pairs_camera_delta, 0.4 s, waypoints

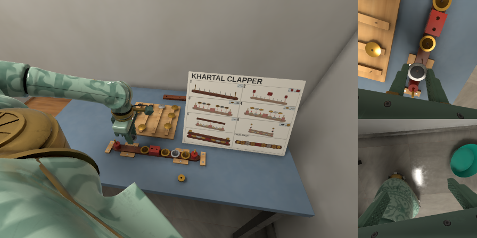R 353 747 157, -1 70 71, 1 71 -70, 110. L -183 70 625, 0 69 73, -9 72 -68, 33. Base. Head 43 46. Camera 1399, 0 -70 -72

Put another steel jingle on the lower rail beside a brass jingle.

R: position x=+0 y=+0 z=+0 rotation rx=+0.0 ry=+0.0 rz=+0.1 | L: position x=+2 y=+22 z=+7 rotation rx=-0.5 ry=+2.5 rz=+2.7 grip=-33 | head pan=-0.1 tilt=+0.0
